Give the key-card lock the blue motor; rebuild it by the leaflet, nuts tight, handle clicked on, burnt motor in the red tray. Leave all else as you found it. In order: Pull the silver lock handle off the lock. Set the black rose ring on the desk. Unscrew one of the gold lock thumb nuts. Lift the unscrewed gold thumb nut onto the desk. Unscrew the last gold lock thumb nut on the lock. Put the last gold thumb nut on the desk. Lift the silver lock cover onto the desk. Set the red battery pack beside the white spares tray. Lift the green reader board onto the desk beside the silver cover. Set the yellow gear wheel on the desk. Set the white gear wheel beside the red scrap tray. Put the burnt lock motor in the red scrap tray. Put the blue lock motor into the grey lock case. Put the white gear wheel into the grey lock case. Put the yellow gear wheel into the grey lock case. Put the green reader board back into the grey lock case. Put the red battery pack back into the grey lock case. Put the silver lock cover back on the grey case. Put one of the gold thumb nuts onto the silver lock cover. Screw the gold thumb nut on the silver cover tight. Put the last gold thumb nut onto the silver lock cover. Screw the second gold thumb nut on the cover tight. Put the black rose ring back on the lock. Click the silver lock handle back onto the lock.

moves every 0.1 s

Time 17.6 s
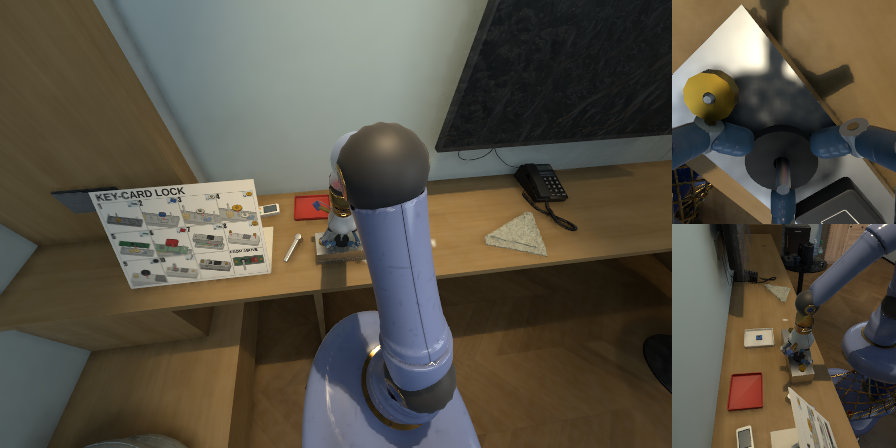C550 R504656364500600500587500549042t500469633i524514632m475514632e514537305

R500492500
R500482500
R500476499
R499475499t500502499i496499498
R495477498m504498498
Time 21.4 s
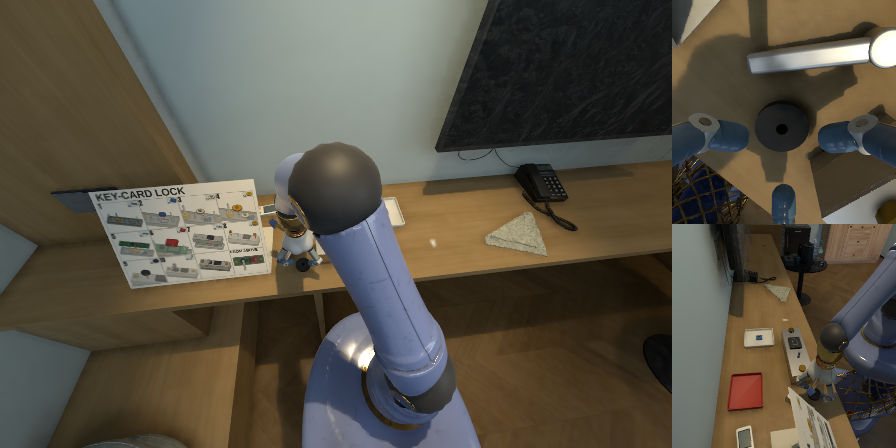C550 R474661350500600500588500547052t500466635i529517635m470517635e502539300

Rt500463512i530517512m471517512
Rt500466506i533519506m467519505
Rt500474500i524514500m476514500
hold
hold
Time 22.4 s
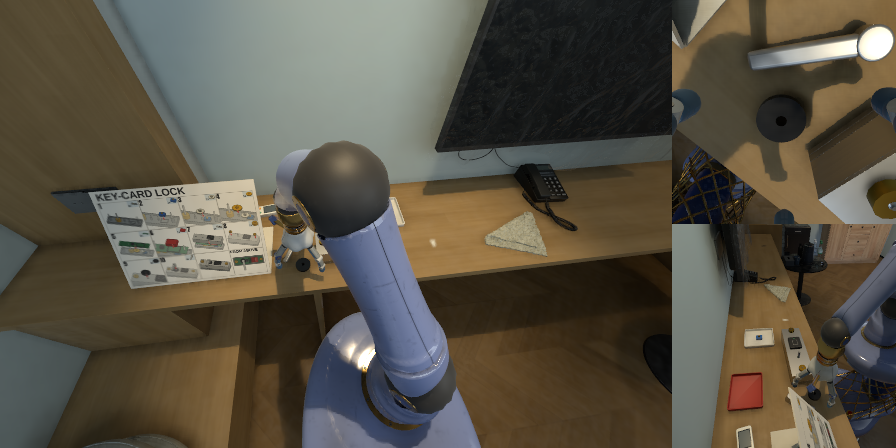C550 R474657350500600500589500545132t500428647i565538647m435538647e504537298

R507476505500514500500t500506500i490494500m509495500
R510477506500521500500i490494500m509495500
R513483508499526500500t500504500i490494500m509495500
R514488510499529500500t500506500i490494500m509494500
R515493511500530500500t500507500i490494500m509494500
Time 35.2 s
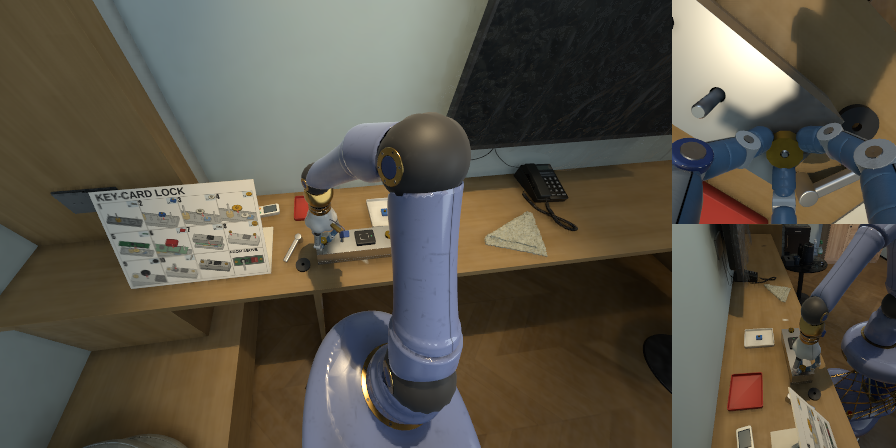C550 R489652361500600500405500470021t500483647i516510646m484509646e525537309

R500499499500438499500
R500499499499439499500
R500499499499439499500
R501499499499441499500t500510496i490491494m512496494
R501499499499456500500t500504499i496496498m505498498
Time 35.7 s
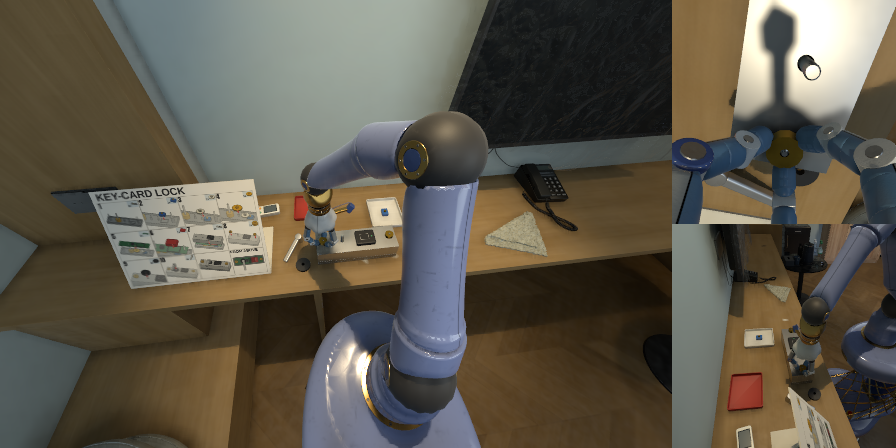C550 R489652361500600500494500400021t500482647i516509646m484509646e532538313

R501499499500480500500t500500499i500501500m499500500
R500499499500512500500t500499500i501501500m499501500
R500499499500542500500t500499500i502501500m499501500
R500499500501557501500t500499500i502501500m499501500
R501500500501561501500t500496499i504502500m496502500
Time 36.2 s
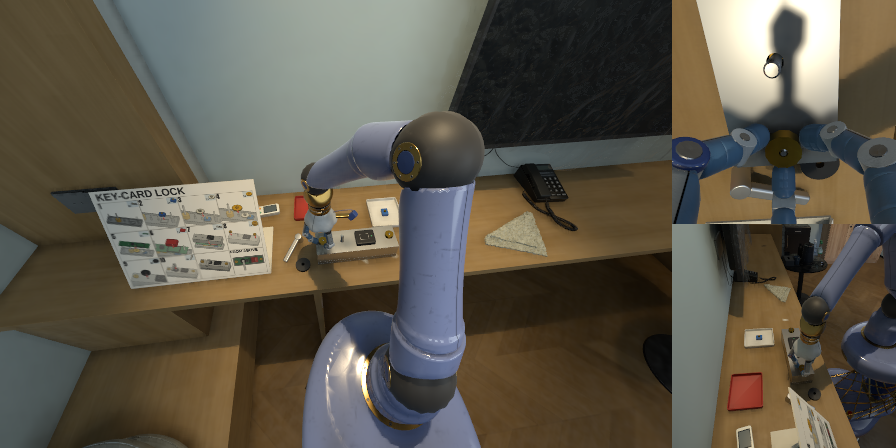C550 R489651361500600500455500411026t500479647i518511646m482510646e530537312

R500500500501561501500t500494499i504502500m496503500
R500500500500561501500
R500499500500561501500t500498500
R500499500500560501500
R500499500501561501500
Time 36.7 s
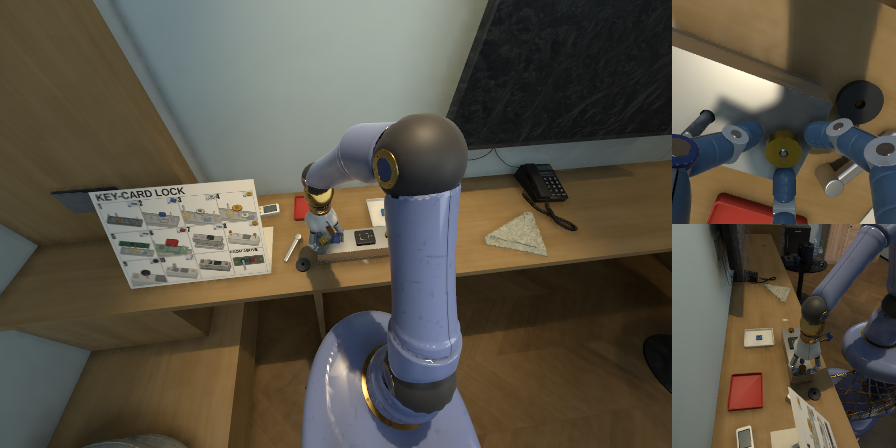C550 R489652361500600500401500512036t500474647i522513646m478513647e524536308

R500500500501560500500
R500500500500561500500
R500500500500561501500
R500500500500561501500
R500500500500561501500e487500493
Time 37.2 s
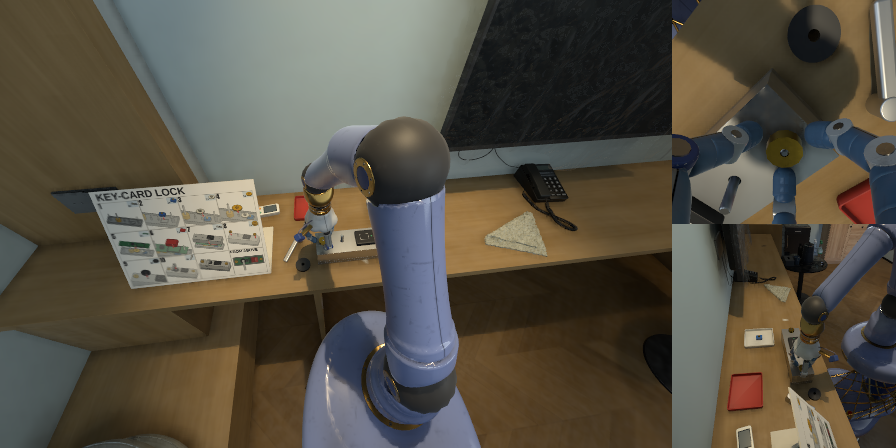C550 R489652361500600500468500595036t500474647i522513646m478513647e519536306

R500500500501561501500
R500499500501560500500
R501499500500560500500
R500500500500561501500
R500500500500561501500
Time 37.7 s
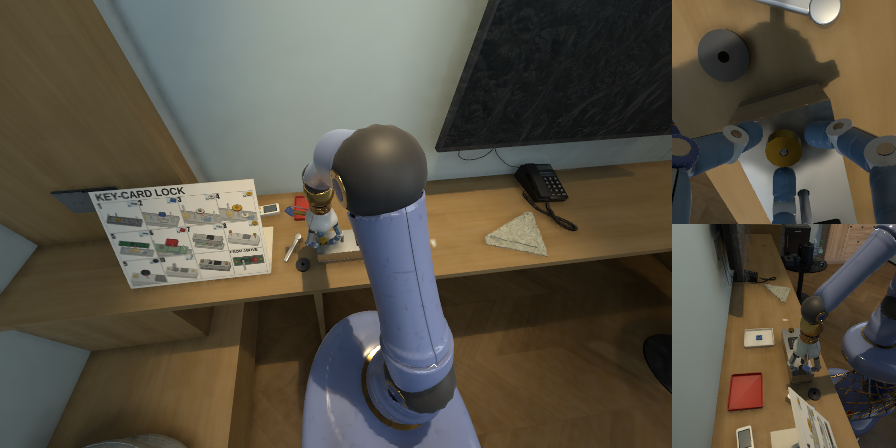C550 R489651362500600500571500571036t500474647i522513646m478513647e513536303

R500500499500561500500
R500500500500561500500
R500500500501561500500t500502500i499499500m501499500
R500500500501561500500t500503499i496498499m504498499
R500500499500560500500t500501500i499499500m501499500
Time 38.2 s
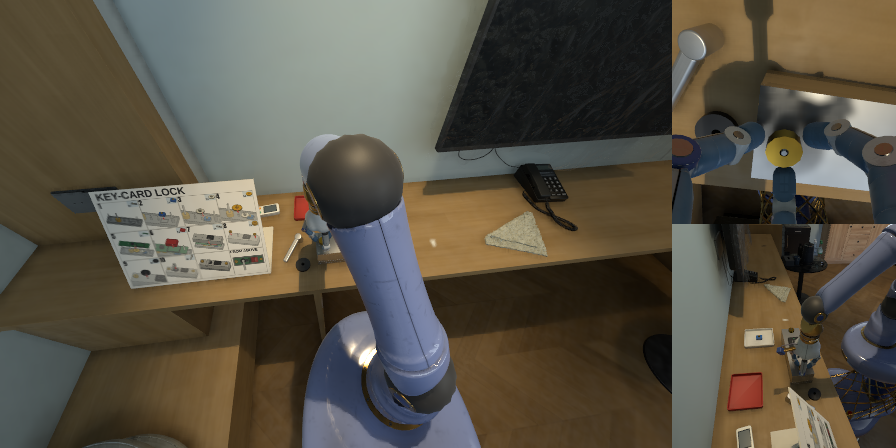C550 R489652362500600500594500467031t500476646i520512646m480512646e507537300

R500500500500544501500t500504500i496498500m504498500
R500500500500523500500m503498501
R501500500500509500500t500504500i496498500m504498500
Rt500504500i496498500m504497500
Rt500504500i496497500m505497500
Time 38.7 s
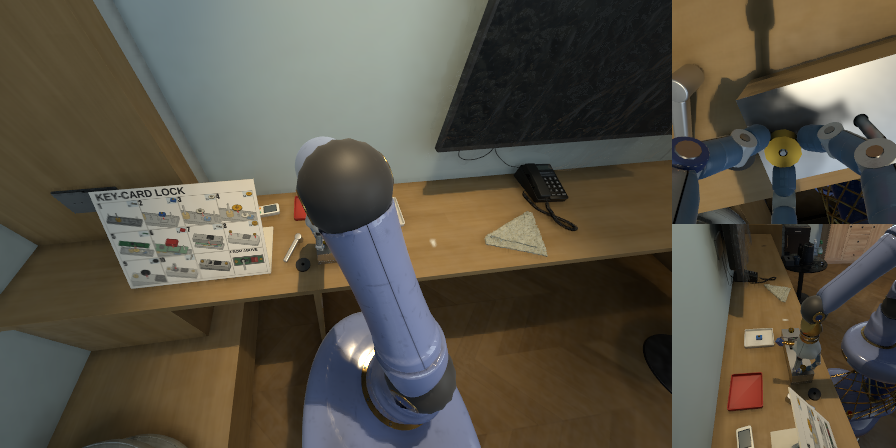C550 R490652362500600500579500438023t500480647i517510647m483510647e504538299

Rt500502499i498498499m503498498
R500500500500498500500t500505497i493496496m508495495
R500500500500480499500t500510495i488493493m513493492
R500499500501456499500i487492493m513492493
R500499500500442500500
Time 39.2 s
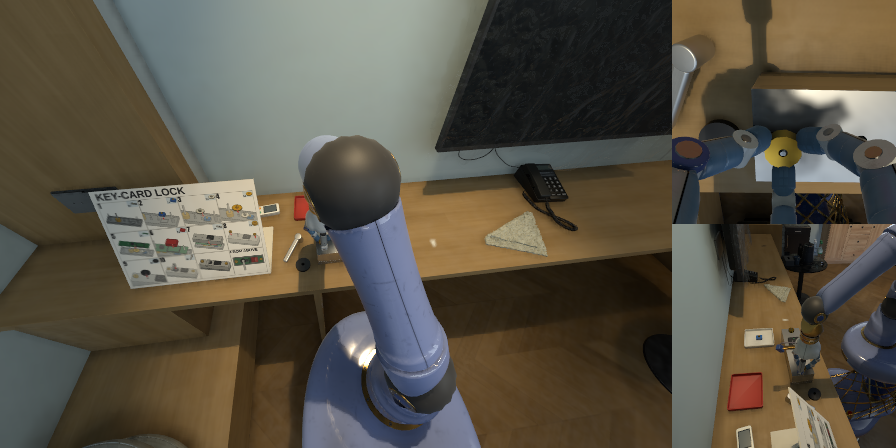C550 R490652362500600501597500476021t500481646i515510646m484509646e506537300

R500499500500440500500
R499499500500439499500i489491494m513494494
R499499500500439499500
R499499500499439499500
R499499500499439500500
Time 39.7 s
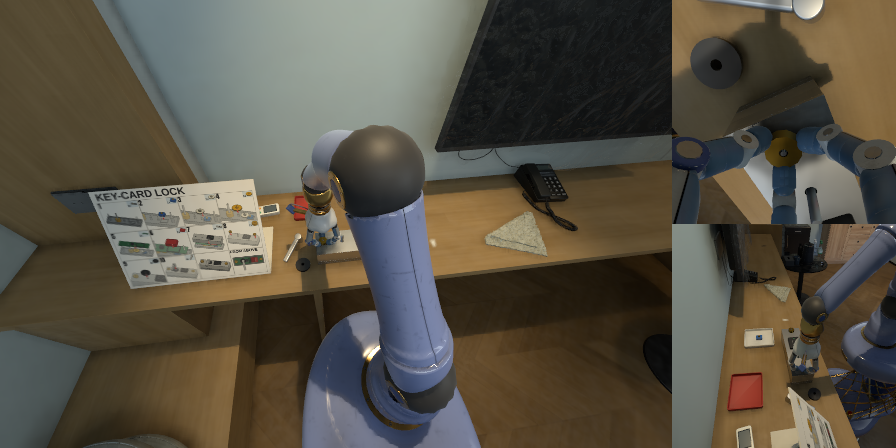C550 R489652362501600500564499577021t500482646i515510646m484509646e512536302

R499499500499439500500
R500499500500439499500
R499499500500439499500
R499499500499439499500
R500499500499439499500
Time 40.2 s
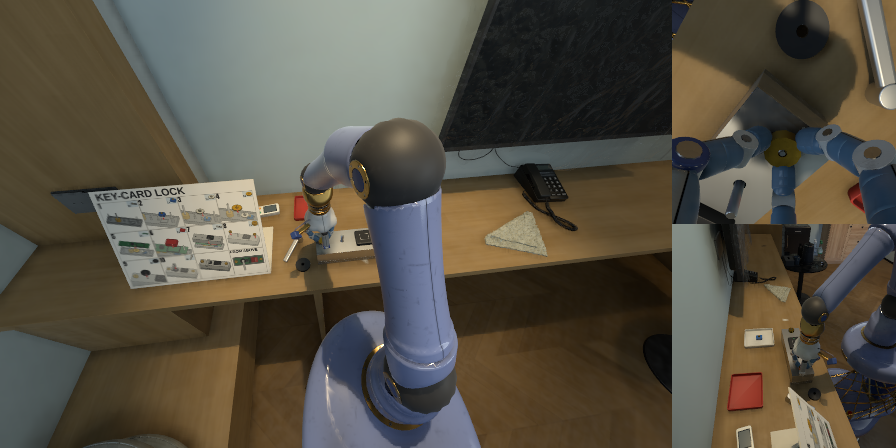C550 R489652362501600500469500595020t500481646i514510646m484509647e517536305

R500499499499440499500
R500499499499439500500i490490494m514494493
R500499499499438499500
R500499499500439499500
R500499499499440499500
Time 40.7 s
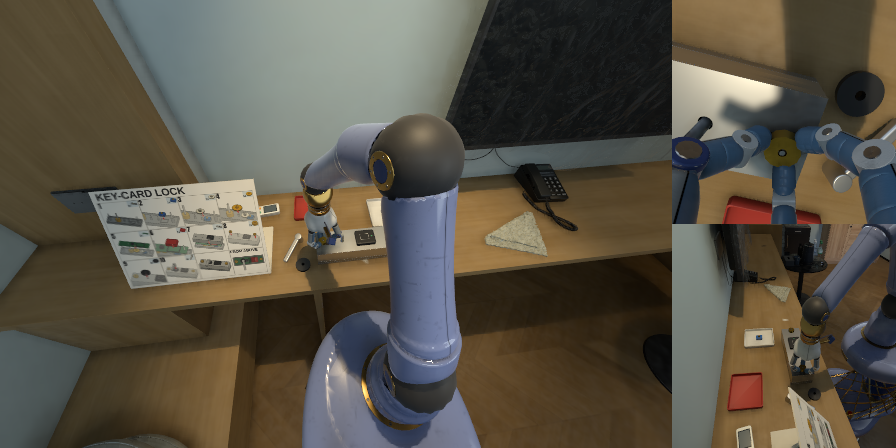C550 R489651361500600501400500502020t500481646i515509646m484509646e523536308

R500499499499440499500
R500499500499439499500
R501499500499438499500
R501499500499439499500
R500499500500439499500
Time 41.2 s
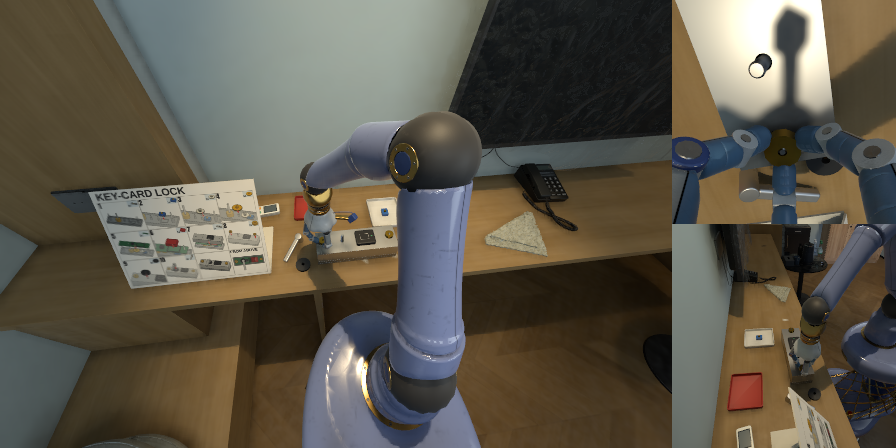C550 R489651361501600500445500417020t500481646i515509646m485509646e529537311

R500500500500440499500t500509496i491492494m510494494
R500500500499457500500t500504499i496497498m504497498
R500500501499480500500t500499500i500501500m499500500
R500500500500512500500i501500500m499501500
R500500500501542501500t500498500i501500500m499501500
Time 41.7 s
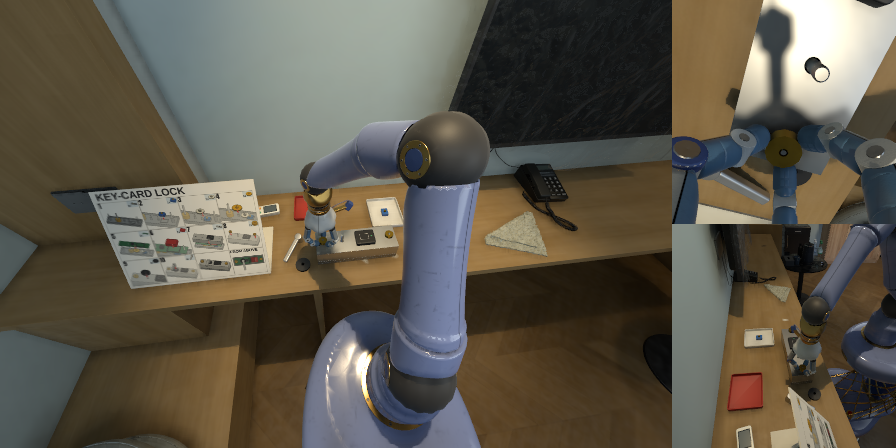C550 R489651361500600500486500401024t500479646i517510647m484511646e532538313

R500500500501558501500t500497500i502500500m498501500
R500499500501560501500t500495500i504502500m496502500
R500499500501560501500i504503500m495502500
R500500500501562501500
R500500500500562501500i502501500
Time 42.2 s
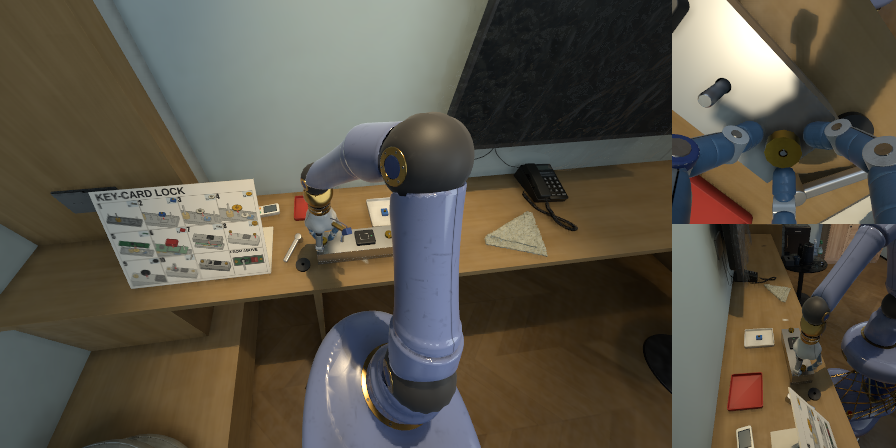C550 R489651361500600501405500468035t500474647i521513647m478512646e526536309

R500499500500561501500
R500499500501561501500i501500500
R500500500501561501500
R500500500500560501500
R500500500500561501500
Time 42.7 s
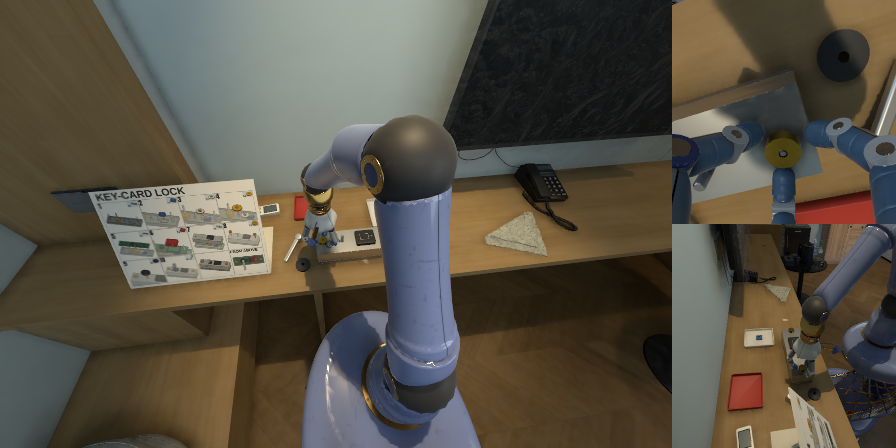C550 R489651361500600500431500572036t500474646i522513647m478513646e521536306

R500500500500561501500
R501500500500560501500e487500494
R501500500501561501500
R500499500501560500500
R500499500500560500500
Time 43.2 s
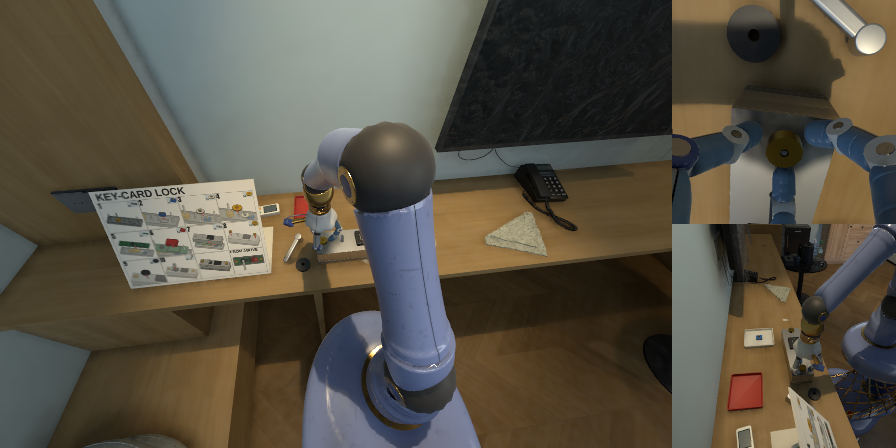C550 R489651362500600500534500594036t500474646i522513647m478513646e515536303

R500500500500560501500
R500500500501561501500
R500500500501561501500
R500500500500560501500
R500500500500561501500t500501500i499500500m501500500
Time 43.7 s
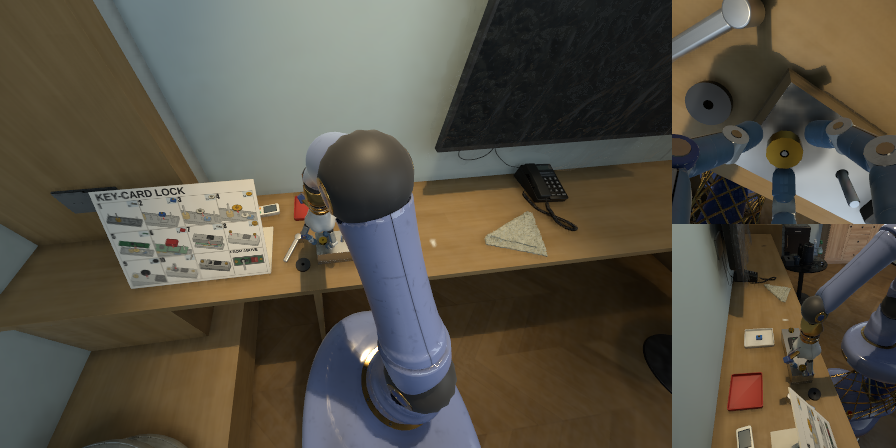C550 R489652362500600500597500522036t500474646i523513647m478513646e509537301

R500500499500561500500t500503499i496498499m504498499
R500500499500559500500t500501500i499499500m501500500
R500500500500543500500t500504500i496498500m504498500
R500500500500524500500i496498500
R500500500500509500500t500504500i496498500m504498500
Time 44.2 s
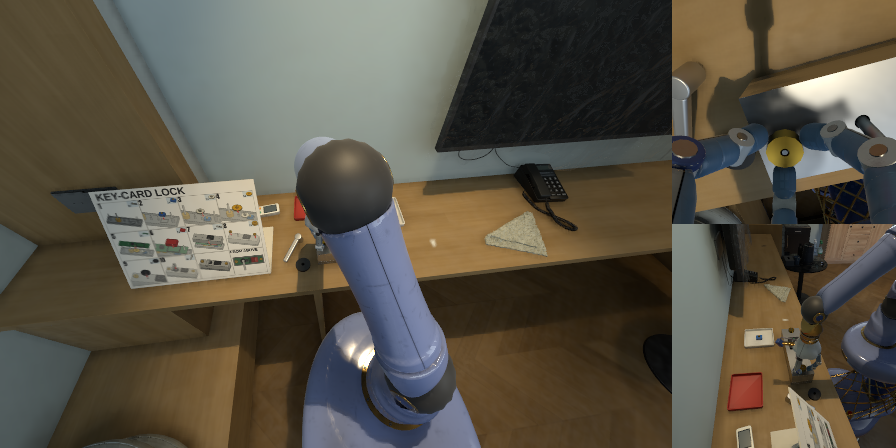C550 R489652362500600500579500439026t500479646i518511647m482511646e504538299

Rt500504500i498499500m504497500
Rt500504500i500501500m504497500
R500500500t500501500i498499499m501499500
R500500500500498500500t500503498i492496497m505497497
R501500500500480500500t500507497i488493495m509494495
R501500500500456500500t500507497
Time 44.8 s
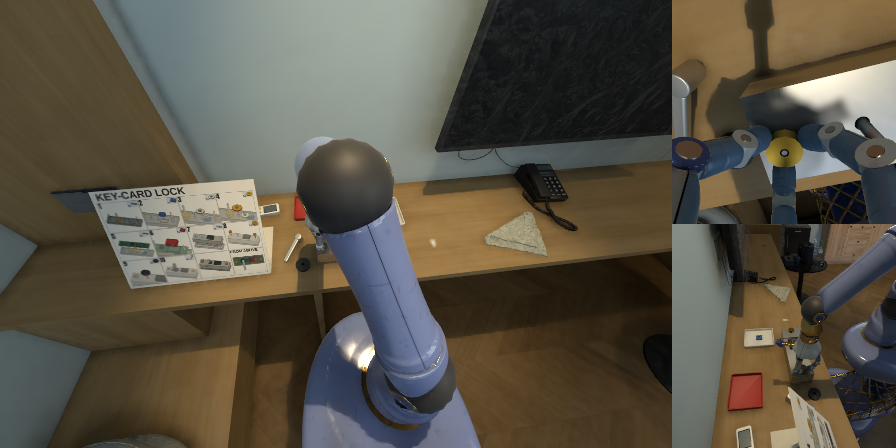C550 R489652362500600500585500448022t500481646i517510647m484509646e505538299

R500499500500443500500i490493495m510495495
R500499499500439499500t500508496i490493494m512496494
R500499499500438499500t500509496i488492494m514495494
R500499500500439500500t500510495i488491493m514494493
R501499500500440500500t500509496i487491493
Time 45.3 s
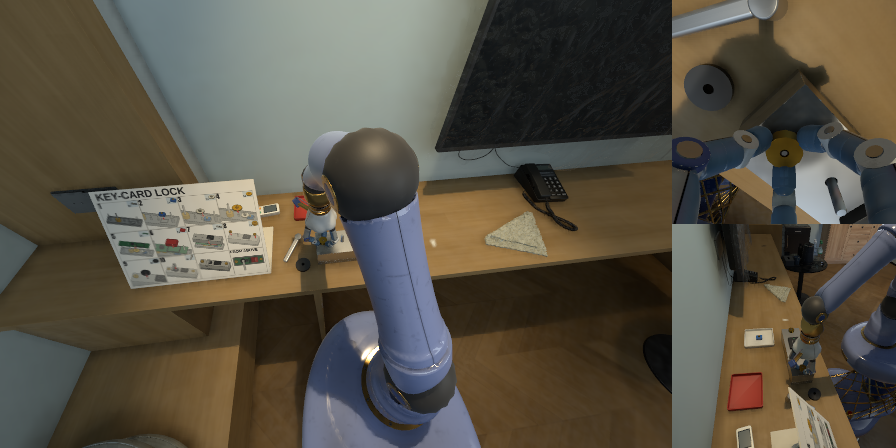C550 R489652361500600500585500552021t500482646i516510646m485509646e511536302

R501499500500440499500
R501499500500439499500
R501499500499439499500
R500499500499439499500
R500499500499440499500
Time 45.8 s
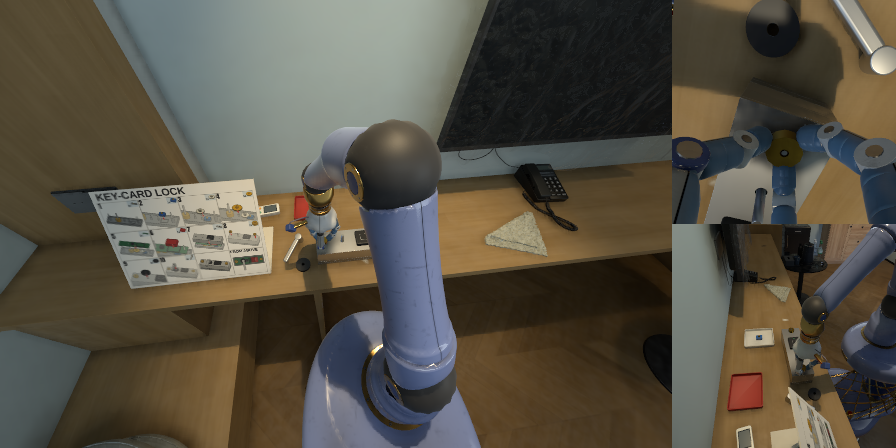C550 R489652361500600500491500600021t500482646i517509646m485509646e517536304

R501499500500439499500
R501499501500439499500
R500499501499439499500
R500499501499439499500
R500499500499439499500
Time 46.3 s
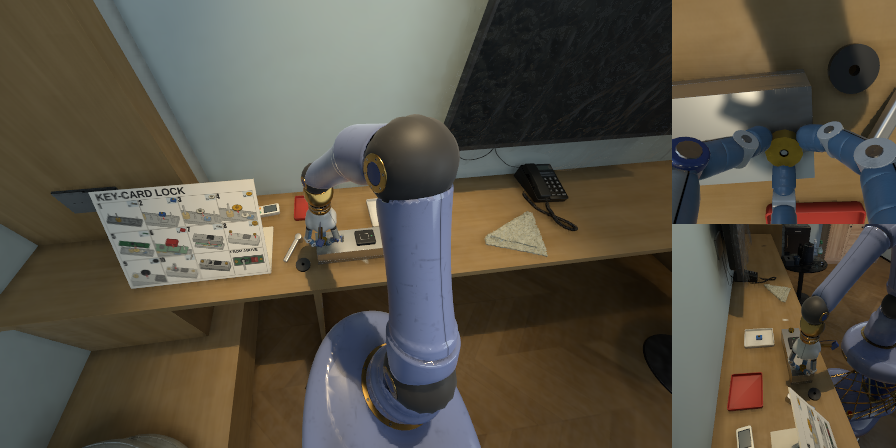C550 R489651362500600500407500536021t500482646i517509646m485509646e522536307

R500499500500438499500
R500499501500438499500
R500499500499440499500
R500499500499439499500
R500499500499438499500
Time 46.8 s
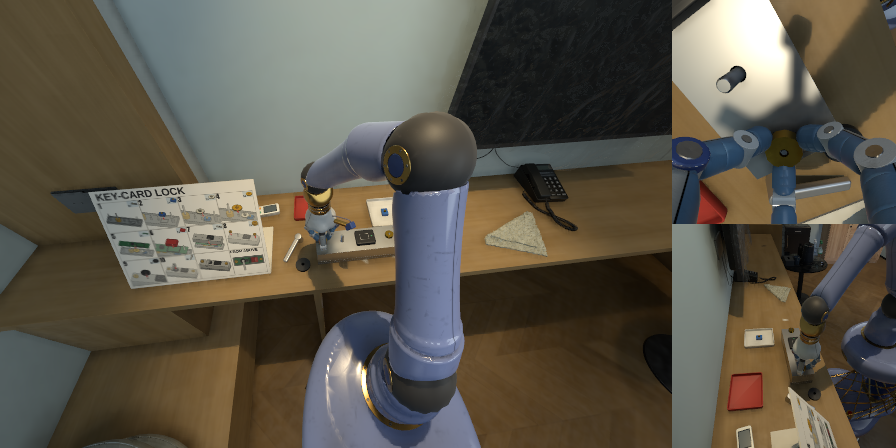C550 R489651361500600500428500431021t500482646i517509646m485509646e528537310

R500500500500439499500
R500500500500441499500t500508496i489493494m512495494
R500499500500457500500t500503499i495497498m505498498
R500500500500479500500t500499500i501500500m499500500
R500500500500512500500i501500500m499500500
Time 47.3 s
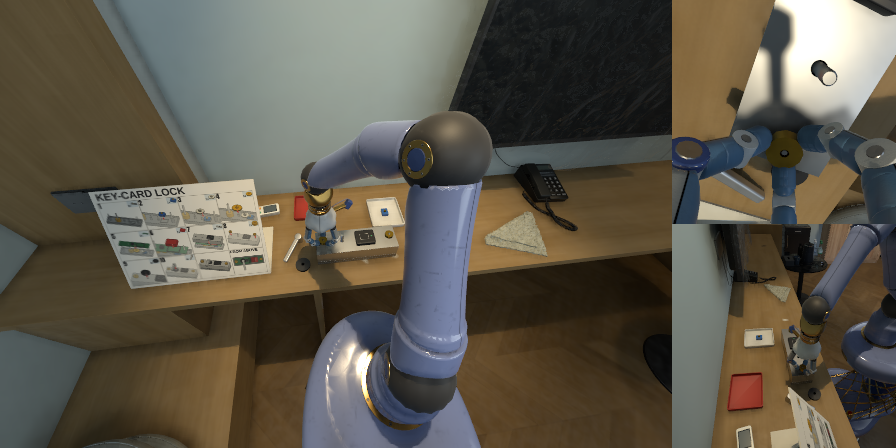C550 R489651361500600501504501400023t500481646i517510647m483509646e532538313

R500500500500542501500t500498500i502500500m499501500
R500500500501557501500t500498500i502501500m499501500
R501499500501560501500t500495500i503502500m496502500
R500499500500560501500i503502500m495502500
R500500500500561501500m496502500
